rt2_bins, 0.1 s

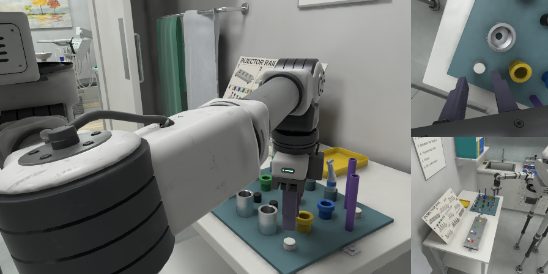R 546 -249 66, 0 0 -100, 87 50 0, 33. Base. Camera 155 -544 370, 57 76 -32, 79 -61 -5

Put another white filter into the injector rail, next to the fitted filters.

0 128 128 122 128 128 128 179 128 128 128
